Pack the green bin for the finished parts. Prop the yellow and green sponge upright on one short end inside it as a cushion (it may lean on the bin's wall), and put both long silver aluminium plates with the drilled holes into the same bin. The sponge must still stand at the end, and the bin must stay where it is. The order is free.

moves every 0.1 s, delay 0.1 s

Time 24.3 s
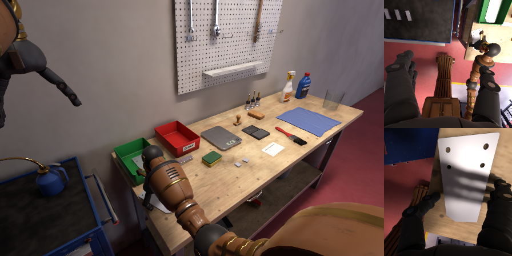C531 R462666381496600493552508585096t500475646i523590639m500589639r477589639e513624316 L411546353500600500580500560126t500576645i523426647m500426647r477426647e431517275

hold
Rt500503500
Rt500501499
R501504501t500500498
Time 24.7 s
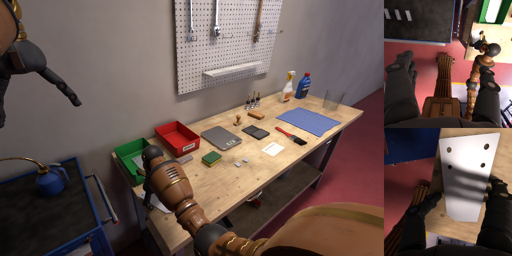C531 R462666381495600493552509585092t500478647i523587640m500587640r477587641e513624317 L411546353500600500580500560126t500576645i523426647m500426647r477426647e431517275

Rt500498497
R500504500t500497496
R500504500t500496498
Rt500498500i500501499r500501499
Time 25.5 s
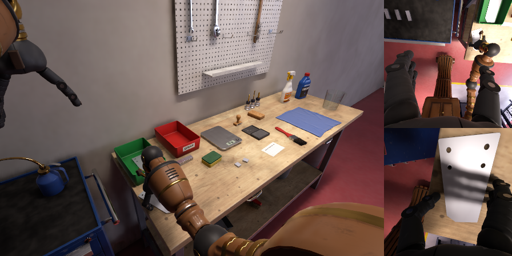C531 R462666381496600493552508585095t500476645i523589639m500588640r477589639e513624316 L411546353500600500580500560126t500576645i523426647m500426647r477426647e431518275

Ri500487507m500486507r500487507
R500503499t500513493i500486506m500486506r500486506
Rt500510495i500486506m500486506r500486506
Rt500509496i500486506m500486506r500486506
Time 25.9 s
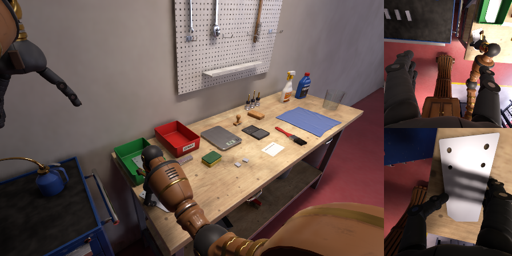C531 R462666382496600495552506585070t500492639i523580644m500580644r477580644e513624316 L411547353500600500580500560126t500576645i523426647m500426647r477426647e431518275

Rt500509495i500485505m500486505r500485505
R499505497498500501500i500485505m500485505r500485505
hold
Ri500497502m500497502r500497502
Ri500496502m500496502r500496502
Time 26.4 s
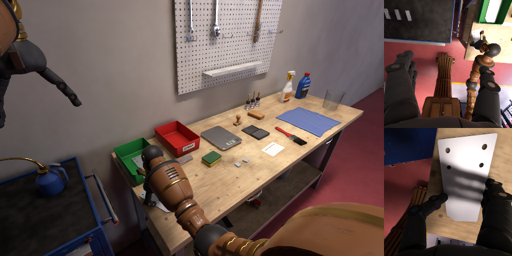C531 R463666382496600495553506585069t500491640i523578645m500578645r477578645e513624316 L411546353500600500580500560126t500576645i523426647m500426647r477426647e431517275

Ri500494503m500494503r500494503
Rt500489505i500503499m500503499r500503499
Rt500480505i500509495m500509495r500509495
Rt500479506i500513492m500513492r500513492
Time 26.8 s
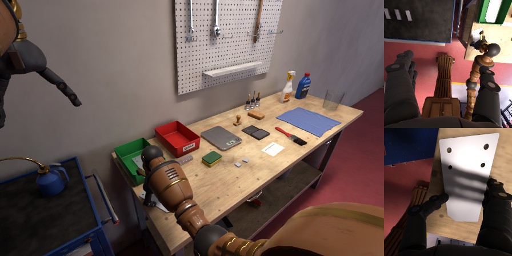C531 R462666382496600495553507585071t500492640i523581644m500581644r477581644e513624316 L411546353500600500580500560126t500576645i523426647m500426647r477426647e431517275

Rt500480504i500512492m500512492r500512492
Rt500483501i500510493m500510493r500510493
Rt500483500i500499501m500499501r500499501
Rt500483499i500494504m500494504r500494504
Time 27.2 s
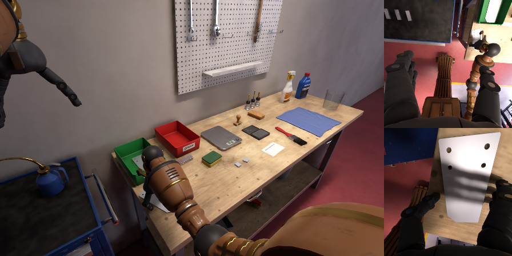C531 R462667381496600493552508585104t500473644i523594636m500594636r477594635e513624316 L411546352500600500580500560126t500576645i523426647m500426647r477426647e431517274

Rt500484498i500492505m500492505r500492505
Rt500488498i500493504m500493504r500493504
Rt500492499i500490506m500490506r500490506
Ri500488507m500489507r500489507
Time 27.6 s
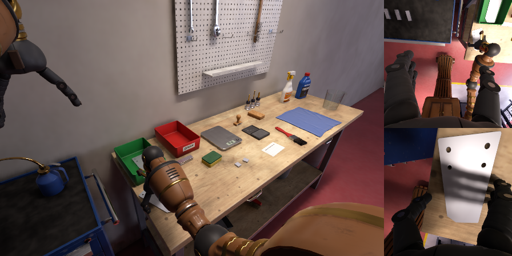C531 R463667381496600494552508585116t500456643i523590639m500590639r477590638e514624316 L411546352500600500580500560126t500576645i523426647m500426647r477426647e431517274

Ri500489506m500489506r500489506
hold
Ri500495502m500494502r500494502
R499505497i500501500m500499500r500499500
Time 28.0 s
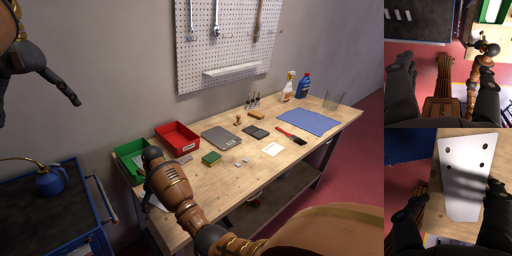C531 R463666382496600495553506585112t500452642i523582643m500582643r477583643e513624316 L411546353500600500580500560126t500576645i523426647m500426647r477426647e431517275

R499506497
R499506498
Ri500504497m500504498r500504498
Ri500505496m500505497r500505497
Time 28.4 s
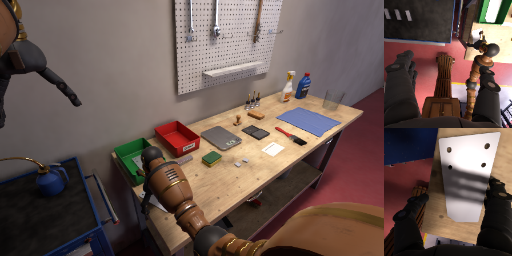C531 R462667382497600495553506585115t500451642i523584642m500584642r477584642e513624316 L411546353500600500580500560126t500576645i523426647m500426647r477426647e431517275

Rm500505497r500505497
Rt500501499m500503499r500503499
Rt500515501
Rt500522500
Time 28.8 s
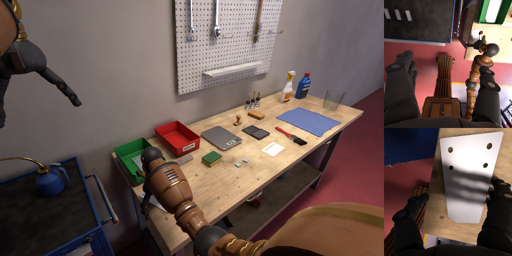C531 R462667381497600495552506585120t500452642i523589639m500590639r477590638e513624316 L411546353500600500580500560126t500576645i523426647m500426647r477426647e431517275

Rt500522500i500492505m500494504r500493504
Rt500522498i500489506m500491505r500491505
Rt500521496i500491505m500492504
Rt500521495i500495503m500495503r500495503
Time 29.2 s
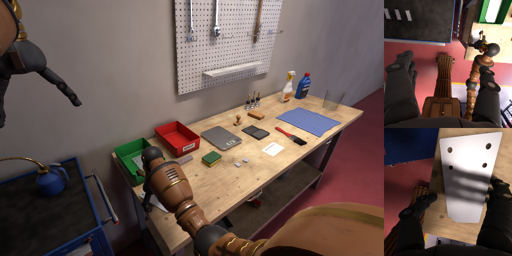C531 R462667382496600494553507585099t500472643i523587640m500588640r477588640e513624316 L411546353500600500580500560126t500576645i523426647m500426647r477426647e431517275

Rt500520494i500497502m500498502r500497502
Rt500519492i500498501m500498501
Rt500519491i500497502m500496502
Rt500515494m500491505
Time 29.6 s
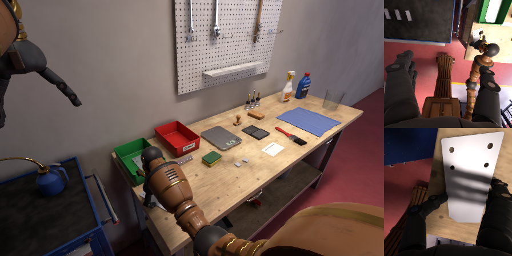C531 R462667382497600495553506585077t500493638i523586641m500588641r477588640e513624316 L411546353500600500580500560126t500576645i523426647m500426647r477426647e431517275

Rt500514495
Ri500495503
Rt500514493
Rt500515492
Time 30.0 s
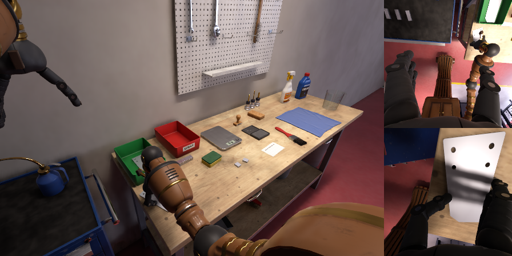C531 R462666381496600494552507585071t500499638i523587641m500587641r477588640e513624316 L411546353500600500580500560126t500576645i523426647m500426647r477426647e431517275

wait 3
R501505501
R501503501
R501501500
R501499500
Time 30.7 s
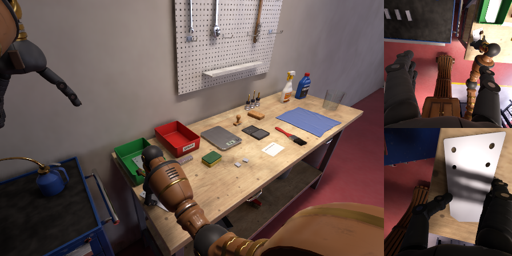C531 R462666381496600493552508585070t500500639i523587640m500588641r477588640e513624317 L411546353500600500580500560126t500576645i523426647m500426647r477426647e431517275

R501496500
R501494500
R500493500m500489506
R500494500i500495503r500495503
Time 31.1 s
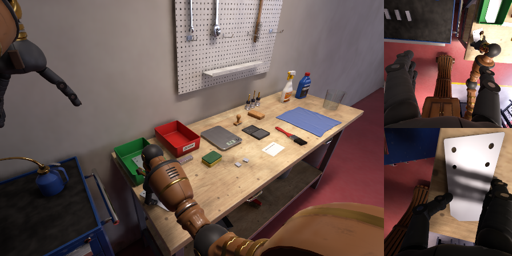C531 R462665381496600493552508585068t500501639i523587641m500586642r477587641e513624316 L411547352500600500580500560126t500576645i523426647m500426647r477426647e431517274

Rt500511493m500494503r500496502
Rt500506497m500498501
hold
hold
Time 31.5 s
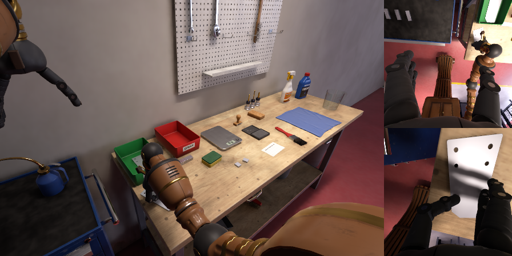C531 R462663381496600494552507585044t500514630i523582644m500576647r477582644e513624316 L411547353500600500580500560126t500576645i523426647m500426647r477426647e431518274

hold
R500500500500500500500
hold
hold
Rm500499500
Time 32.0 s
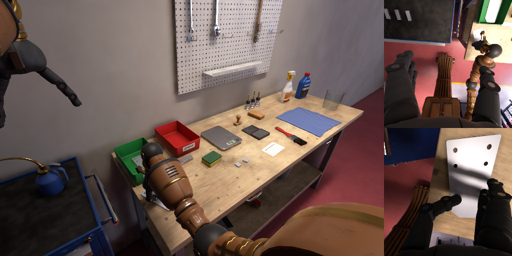C531 R462663381496600494553507585042t500516630i523582644m500575648r477582644e513624316 L411547352500600500580500560126t500576645i523426647m500426647r477426647e431517274

Rm500499500
Rt500495503i500503498m500502499r500503498
Rt500480512i500506496m500510494r500506496
Rt500482511m500510495
Rt500482508m500508496
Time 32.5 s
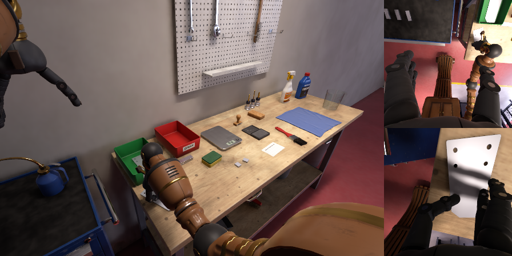C531 R462663381496600494553507585046t500511634i523584642m500575648r477584642e513624316 L411546352500600500580500560126t500576645i523426647m500426647r477426647e431517274

Rt500484505m500506497
Rt500484504m500508496
Rt500484503
Rt500487502m500505497
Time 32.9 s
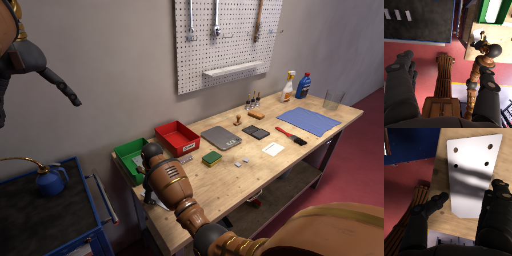C531 R462663381496600494553507585075t500490643i523587640m500583644r477588640e513624316 L411547352500600500580500560126t500576645i523426647m500426647r477426647e431517274

Rm500505496
Rm500505496
Rm500505496
hold
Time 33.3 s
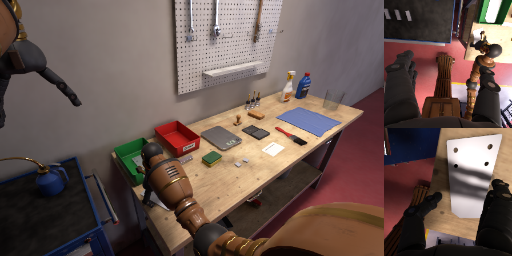C531 R462663381496600494553507585090t500479645i523588640m500587642r477588640e513624316 L411547352500600500580500560126t500576645i523426647m500426647r477426647e431517274

hold
R502502503
R503504506499499500500
R502505505
R500505502
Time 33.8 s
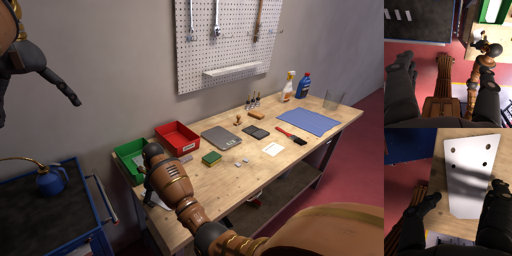C531 R463664383496600493552508585091t500478645i523588640m500587641r477588640e514623318 L411547353500600500580500560126t500576645i523426647m500426647r477426647e431517274

R500504500
R500503499
hold
hold
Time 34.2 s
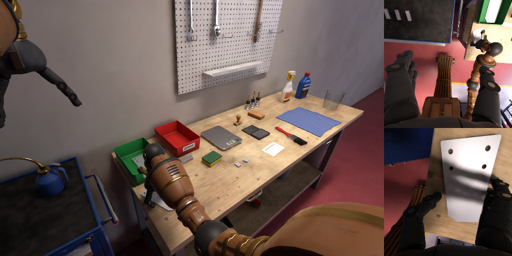C531 R463666383496600493552508585092t500478645i523588640m500587641r477588640e514623318 L411547352500600500580500560126t500576645i523426647m500426647r477426647e431517274

R500500500m500505496
hold
Rt500509500i500494504r500494504
Rt500520493i500489506r500489506
Rt500522491i500488506
